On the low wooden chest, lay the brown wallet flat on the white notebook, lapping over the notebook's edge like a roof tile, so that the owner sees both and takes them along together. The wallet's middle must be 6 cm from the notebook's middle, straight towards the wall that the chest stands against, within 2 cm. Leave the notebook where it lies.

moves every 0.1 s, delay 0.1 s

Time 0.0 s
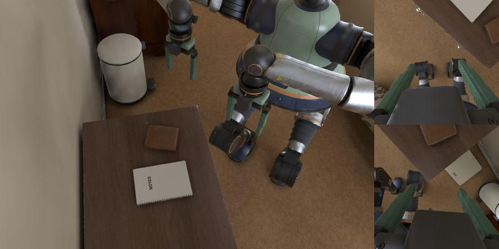C553 R490694449500600500416500555080e464646515 L533683388500600500417500556080e601635367

hold
R499504496500497500500 L506500497
R498510491500492501500 L515500493
R496519483500485501500 L526500488
R493527476500479501500 L536500483
R491533471501474502500 L542501479
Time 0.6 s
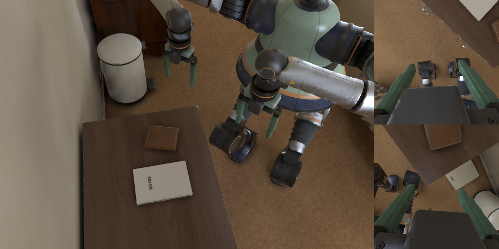C553 R489700443499600500408499540080e463646511 L541683384500600500417500556080e608636365

R491536467501471503500 L545500478
R491539466500471502500e497503466 L545500479e547504493
R491539468500473502500 L542500480
R491542472499478502500 L534500484
R494544479499486501500 L523501489
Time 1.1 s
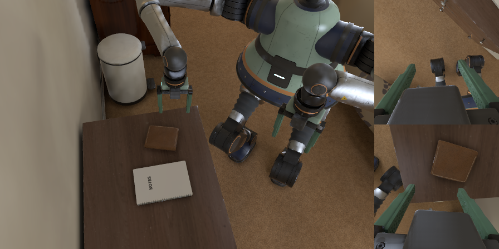C553 R484721426496600500401496490080e461648493 L565683372499600500417500556080e632639360

R496539488499493501500 L512500494
R497529493
R498518496
L500500500
R501501500500500500500
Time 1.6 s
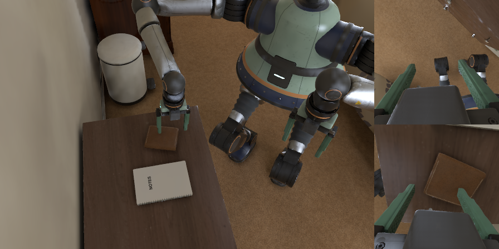C553 R482737420495600499402495481080e461655485 L569683370500600500417500556080e639641360

hold
R500500500
R500501500
R500503499
R500505499
R500506499
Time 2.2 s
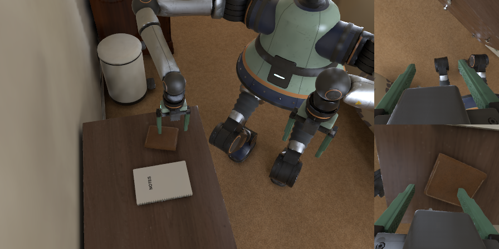C553 R483737420495600499402495481080e461655484 L569683370500600500417500556080e639641360

R501506500
R501506500
R500505500
R500505499
R500506500
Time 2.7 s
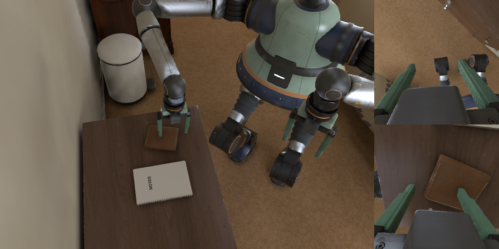C553 R483740420495600499402495481080e461657483 L569683370500600500417500556080e639641360

R500506500
R500506500
R500506500
R500500500
hold
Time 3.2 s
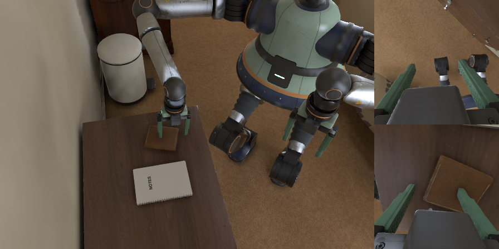C553 R483743420494600499402494481080e461658483 L569683370500600500417500556080e639640360

hold
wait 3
R500501500
R501503500
R505503500
R512503500
